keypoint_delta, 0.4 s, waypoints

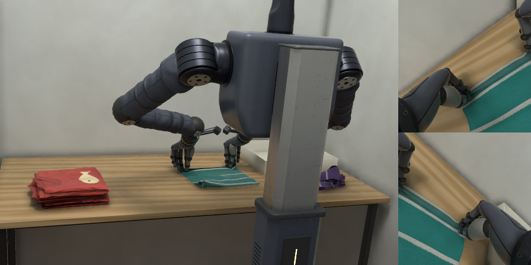R 166 591 1856, -4 100 0, -45 -2 89, 0, tips 15 36 126, 22 50 125, 4 51 126, -13 47 122, -28 49 109. L -9 592 1775, 2 100 3, 39 2 -92, 0, tips 15 -37 125, 22 -50 126, 4 -51 126, -12 -47 122, -28 -49 109. Base. Camera 610, 2 24 97, 100 -7 0

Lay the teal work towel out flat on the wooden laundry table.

R502464496495500509496498510t502519493i499491496m500496498r500501500l500501500 L499464498498500511499498511t501482494i499509497m500505497r500500500l500500500 B500500500
